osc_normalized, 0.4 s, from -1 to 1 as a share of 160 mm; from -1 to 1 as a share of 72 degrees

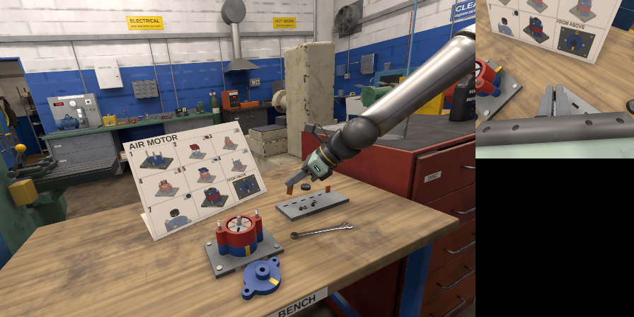R 409 -464 106, 63 -43 -64, -56 -83 0, 4. Base. Camera 623 102 377, -11 -95 -29, -98 15 -11

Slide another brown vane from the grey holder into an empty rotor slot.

[0.403, 0.212, 0.119, 0.010, 0.000, -0.381, 1.00, 0.000, 0.000, 0.000]
